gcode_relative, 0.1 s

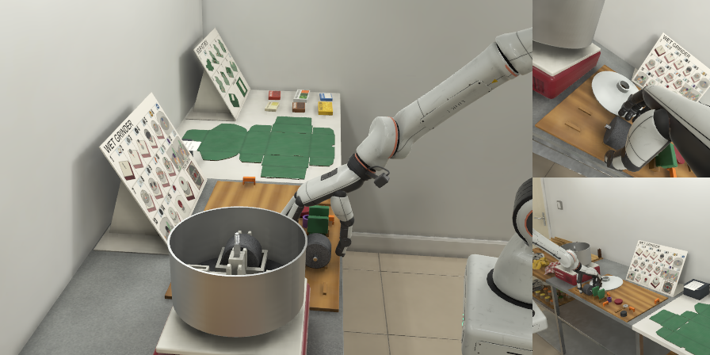R 512 28 837, 2 7 -100, 99 16 3, 86, tips 21 13 177, 30 120 178, 6 120 178, -18 121 173, -39 123 155. Base. Camera 266 1207 1541, 27 -87 -41, -95 -30 1

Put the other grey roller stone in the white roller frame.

G91 G1 X0.0 Y0.0 Z0.0 A0.0 B0.0 C0.0 S72.2
M100 (thumb) -0.1 5.6 0.0
M100 (index) 0.0 -6.0 0.0
M100 (middle) 0.0 -5.4 0.0
M100 (ring) 0.0 -5.4 0.0
M100 (little) 0.0 -6.0 0.0
